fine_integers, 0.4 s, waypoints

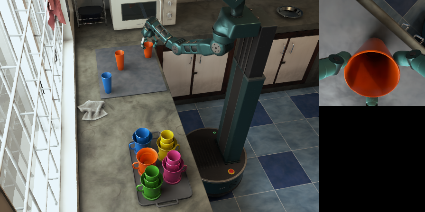R 402 -553 110, 1 -7 -100, -17 98 -7, 65, tips 0 -40 152, 36 21 152, -35 20 152. Base. Camera 719 1382 1375, -15 -71 -69, -98 19 1
40191,-55343,11003,-2655,31248,-1102,6468,0,-4032,15207,3588,2071,15195,-3479,2009,15188,0,0,0

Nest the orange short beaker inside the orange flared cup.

40140,-55411,11358,-2654,31246,-1109,4976,0,-3067,14995,2518,1418,14916,-2415,1387,14884,1,0,-7
